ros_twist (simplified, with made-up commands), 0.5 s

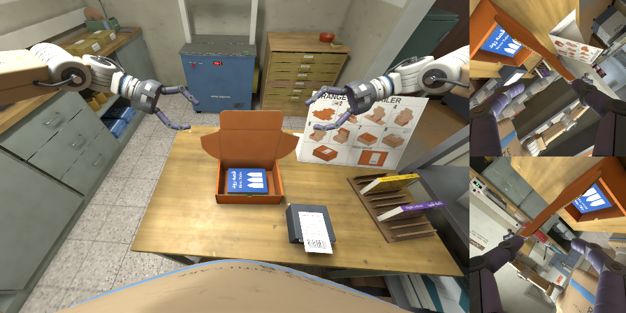R 503 -243 1155, 1 87 -50, -76 -32 -57, 61, tips 0 -39 146, 0 39 146. L 504 137 1154, 0 -86 -51, 75 -34 57, 62, tips 0 39 146, 0 -39 147. Base. Head 0 52. Camera 94 0 1466, 62 0 -79, 0 -100 0

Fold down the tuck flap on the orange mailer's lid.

right_twist: {linear: {x: 0.005, y: 0.070, z: -0.029}, angular: {x: 0.00, y: 0.04, z: -0.03}}
right_gripper: {position: 0.062}
right_thumb: {thumb_x: 0.000, thumb_y: 0.000, thumb_z: 0.000}
right_index: {index_x: 0.000, index_y: 0.000, index_z: 0.000}
left_twist: {linear: {x: 0.009, y: -0.071, z: -0.029}, angular: {x: 0.00, y: 0.04, z: 0.00}}
left_gripper: {position: 0.062}
left_thumb: {thumb_x: 0.000, thumb_y: 0.000, thumb_z: 0.000}
left_index: {index_x: 0.000, index_y: 0.000, index_z: 0.000}
cmd_vel: {linear: {x: 0.000, y: 0.000}, angular: {z: 0.000}}
head: {pan: 0.00, tilt: 0.00}
